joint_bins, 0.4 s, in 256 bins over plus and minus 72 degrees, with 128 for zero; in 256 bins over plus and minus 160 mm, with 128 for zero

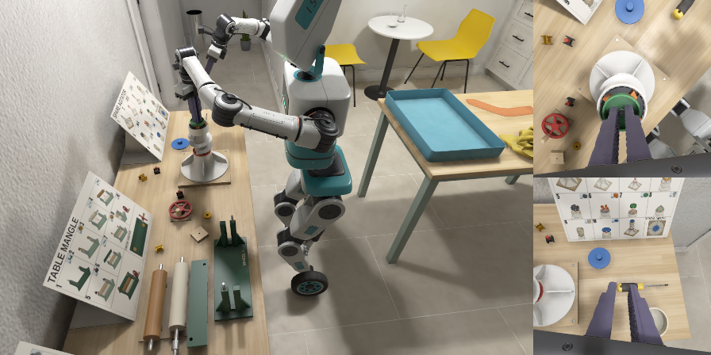R joints 113 63 -85 115 -92 96 59, 479 -301 1110, 44 -6 -90, -14 -99 0, 19. L joints 105 -2 -85 60 -79 101 25, 494 -43 1058, 0 1 -100, -63 -78 0, 10. Torso joints 350. Base. Camera 269 1071 1791, -4 -72 -69, -100 5 1

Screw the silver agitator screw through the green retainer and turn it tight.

128 128 128 128 128 128 128 37 126 128 131 127 125 130 45 1 128 128 128 128
